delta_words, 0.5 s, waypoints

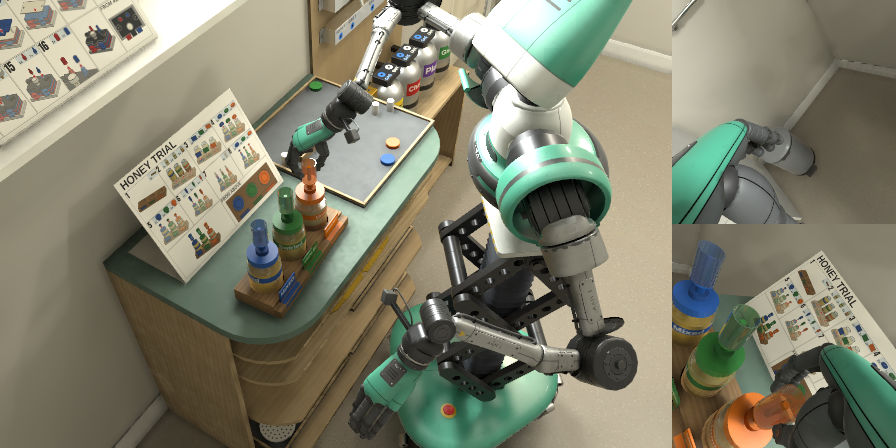R -72 1067 1128, -4 100 -1, -99 -4 -12, 25, tips 6 25 123, 26 64 124, 12 67 124, -10 43 56, -22 41 51. L 74 1113 550, 0 100 -1, 79 0 61, 96, tips 15 12 123, 21 -106 124, 4 -106 125, -12 -107 122, -28 -104 102. Base. Camera 2083, 0 74 67, 100 1 0

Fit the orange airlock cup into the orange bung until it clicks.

R right 2 down 7 away 2 tipright 1 close 15t515547476i494479491m494475489r500499500l500500500 L left 2 tipaway 0 B500500500
